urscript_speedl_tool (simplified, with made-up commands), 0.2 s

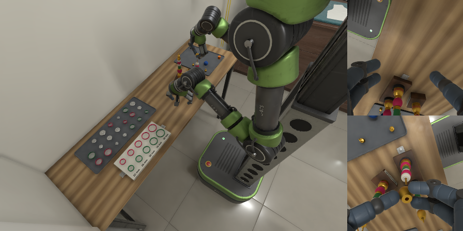R 83 608 811, 0 100 0, 60 0 -80, 12, tips 0 -16 129, 12 12 130, -12 14 131. L -18 692 573, 6 96 27, -97 0 24, 71, tips 0 45 145, 12 -43 146, -12 -43 147. Base. Camera 1629, -7 82 56, 100 8 0

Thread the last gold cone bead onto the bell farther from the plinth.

right: speedl(in_tool([0.000, 0.002, 0.001, -0.04, -0.01, 0.00]), a=5)
right: rq_move(238)
right: set_thumb([0.000, 0.000, 0.000])
right: set_index([0.000, 0.000, 0.000])
right: set_middle([0.000, 0.000, 0.000])
left: speedl(in_tool([0.000, 0.000, 0.000, 0.00, 0.00, 0.00]), a=5)
left: rq_move(110)
left: set_thumb([0.000, 0.000, 0.000])
left: set_index([0.000, 0.000, 0.000])
left: set_middle([0.000, 0.000, 0.000])
set_base([0.000, 0.000, 0.00])
